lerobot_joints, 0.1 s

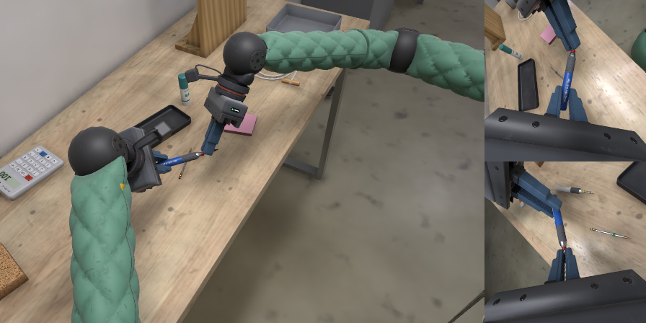R joints 76 22 -68 98 89 -72 -162, 768 157 120, 1 60 -80, 81 -47 -34, 4. L joints 64 54 -52 101 -78 76 -87, 812 248 119, 13 -64 -75, -74 44 -50, 15. Torso joints 560. Camera 338 586 735, 42 -53 -74, -79 -62 0
{"right_j1.pos": 76.2, "right_j2.pos": 22.2, "right_j3.pos": -68.5, "right_j4.pos": 98.4, "right_j5.pos": 89.1, "right_j6.pos": -71.9, "right_j7.pos": -162.0, "right_grip.pos": 4, "left_j1.pos": 64.5, "left_j2.pos": 53.7, "left_j3.pos": -52.3, "left_j4.pos": 101.3, "left_j5.pos": -77.6, "left_j6.pos": 75.5, "left_j7.pos": -87.3, "left_grip.pos": 13, "t1.pos": 560.0}

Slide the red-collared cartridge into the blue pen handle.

{"right_j1.pos": 76.0, "right_j2.pos": 22.5, "right_j3.pos": -68.4, "right_j4.pos": 98.9, "right_j5.pos": 88.9, "right_j6.pos": -71.5, "right_j7.pos": -161.8, "right_grip.pos": 0, "left_j1.pos": 64.4, "left_j2.pos": 53.6, "left_j3.pos": -52.3, "left_j4.pos": 101.3, "left_j5.pos": -77.5, "left_j6.pos": 75.6, "left_j7.pos": -87.4, "left_grip.pos": 0, "t1.pos": 560.1}
